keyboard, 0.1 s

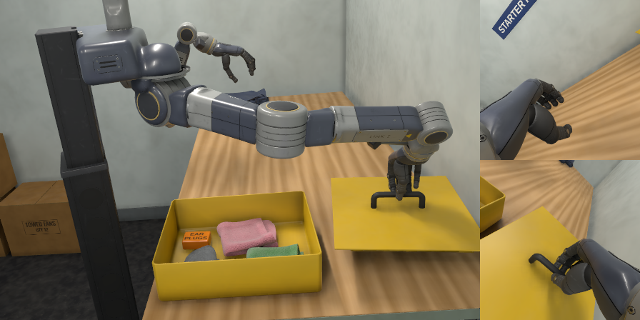R 337 495 940, 0 100 0, 1 0 100, 7, tips 17 37 124, 22 61 125, 4 59 125, -12 56 121, -28 57 109. L -14 310 1546, 33 94 4, -94 34 -9, 46, tips 15 -16 124, 21 -77 126, 4 -78 126, -13 -78 121, -28 -80 109. Base. Camera 639, -3 38 93, 100 8 0

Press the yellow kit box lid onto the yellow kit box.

R> a1 r6 x7
